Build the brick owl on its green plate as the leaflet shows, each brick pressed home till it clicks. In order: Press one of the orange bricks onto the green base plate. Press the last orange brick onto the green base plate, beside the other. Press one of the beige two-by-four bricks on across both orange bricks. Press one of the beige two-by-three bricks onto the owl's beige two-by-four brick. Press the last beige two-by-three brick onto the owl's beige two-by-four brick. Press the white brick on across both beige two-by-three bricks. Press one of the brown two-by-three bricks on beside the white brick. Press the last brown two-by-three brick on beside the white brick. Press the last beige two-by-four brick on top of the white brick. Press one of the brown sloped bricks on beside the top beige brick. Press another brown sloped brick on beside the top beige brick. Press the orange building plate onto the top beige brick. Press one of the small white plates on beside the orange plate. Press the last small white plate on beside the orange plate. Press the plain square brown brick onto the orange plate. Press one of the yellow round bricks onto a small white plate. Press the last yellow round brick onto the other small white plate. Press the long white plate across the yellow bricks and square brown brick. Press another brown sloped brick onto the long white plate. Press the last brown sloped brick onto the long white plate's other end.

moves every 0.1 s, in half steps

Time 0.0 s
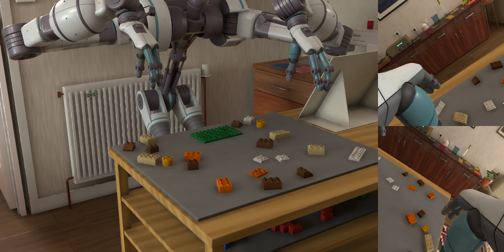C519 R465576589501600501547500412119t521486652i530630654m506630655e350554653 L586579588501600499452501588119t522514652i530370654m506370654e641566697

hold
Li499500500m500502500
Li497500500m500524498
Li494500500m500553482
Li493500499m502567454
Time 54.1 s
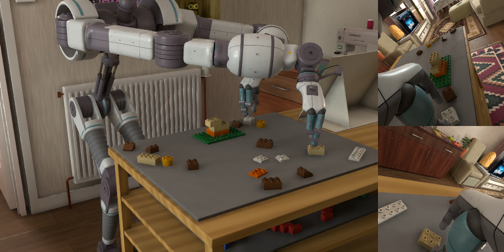C519 R593623578500600500483500402022t521528654i522588655m509554593e483560627 L553621654500600500558500581022t521471653i522413655m509445593e584573785

R501504498
R503508497
R503514497500502500500
R501518498
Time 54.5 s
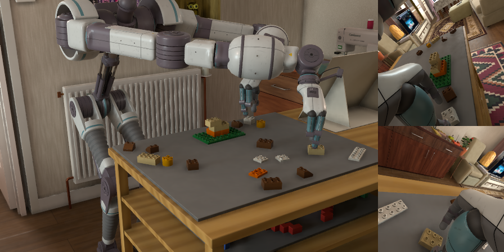C519 R593625578500600500482500402022t521528654i522588655m509554593e484561628 L553621654500600500558500581022t521471653i522413655m509445593e584573785

R502522501
R500522500
R500520500
R498516499
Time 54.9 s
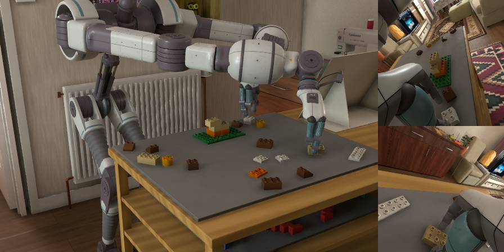C519 R593630578500600500482500402022t521528654i522588655m509554593e485563630 L553621654500600500559500581022t521471653i522413655m509445593e584573785

hold
R500502500
hold
hold
R498502499t500503500i500498500
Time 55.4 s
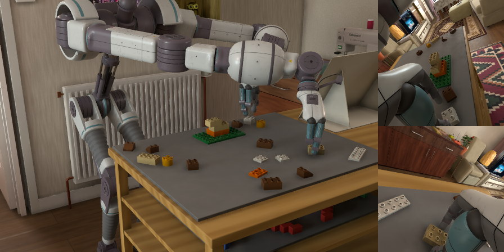C519 R593630578500600500482500402022t521528654i522588655m509554593e485564630 L553621654500600500558500581022t521471653i522413655m509445593e584573785

Rt500506500i500495500
R498502499i501492500
Rt500506500i500495500
Rt500501500i500499500
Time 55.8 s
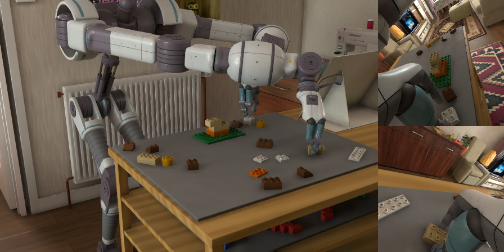C519 R593631577500600500482500402015t521533654i523582655m509554593e485564630 L553621654500600500559500581022t521471653i522413655m509445593e584573785

R500496500t501510498i501492498m500500498
R499484502t502518495i503482495m500499496
R495470503t502525492i504475492
R480468514500496500500m500500496e463480444
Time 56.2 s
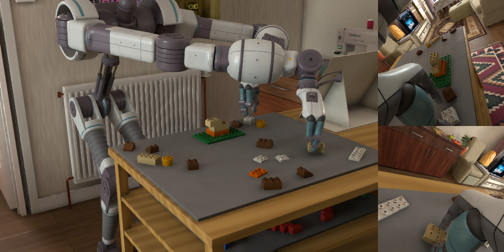C519 R592628578500600500482500402012t521536653i523582655m509554590e484562628 L553621654500600500559500581022t521471653i522413655m509445593e584573785

R462474528500492500500t502525492i504474492m500500496e442482418
R448478532502490501500t503524492m500500496
R440480538502484501500m500500496
R432480547502476501500
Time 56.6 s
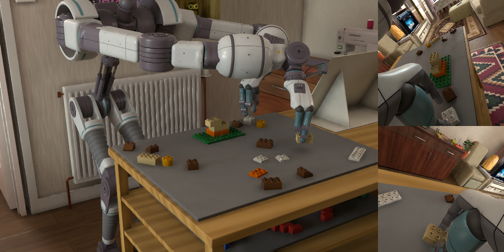C519 R585623583500600499488499401011t521536653i523581655m509554586e470559610 L552621654500600499559500581022t521471653i522413655m509445593e584573785

R420482555502470501500m500500496e409490416
R411480563503468500500e402486420
R405482566503466500500m500500496e403488429
R403482566503464503500e403490437
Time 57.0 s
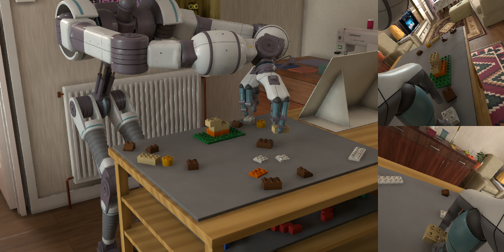C519 R568619595501600498509498400012t521536653i523581655m509554581e450557593 L553621654500600499558501581022t521471653i522413655m509445593e584572786

R403482566503464503500e413490448
R404482568503464503500m500502499e413486454
R404482568503464503500e419488462
R404482568502464501500e423488467
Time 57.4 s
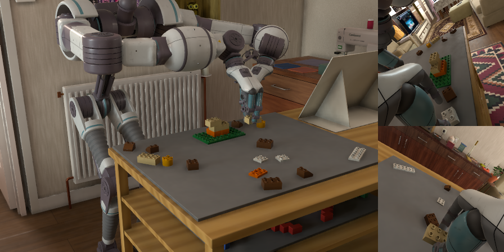C519 R545615611501600499537498407012t521536653i523581655m509556579e431555583 L553621654500600499558501581022t521471653i522413655m509445593e584573785

R408488566502468501500e430490474
R418500558503478503500
R438510544503486503500
R465522525
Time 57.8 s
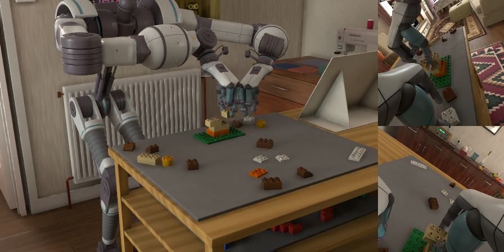C519 R530613622502600499552498415013t521536653i523581655m509556579e419554579 L552621654500600499558501581022t521471653i522413655m509445593e584573785

R489526509
R500520500
hold
hold
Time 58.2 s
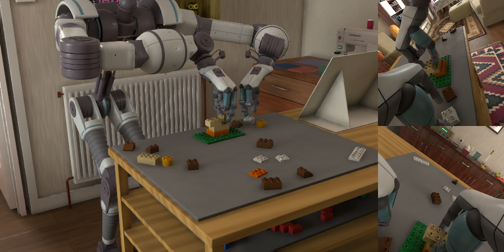C519 R527618624501600500553499415013t521536653i523581655m509556579e418557579 L553621654500600500558500581022t521471653i522413655m509445593e584573785

hold
hold
R497502500500502500500 L500502500
R494502500498504499500 L500504500
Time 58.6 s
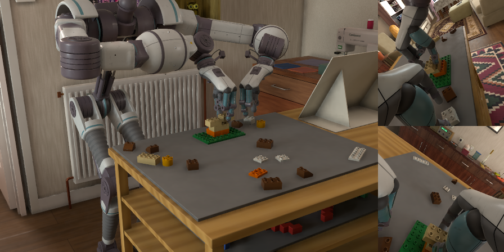C519 R527618624501600500553499415013t521536653i523581655m509556579e418557579 L553621654500600500558500581022t521471653i522413655m509445593e584573785

R493502499498506499500 L499506502
R494504498 L499506502
R496506499500504500500e498498499 L499506502
R497506500
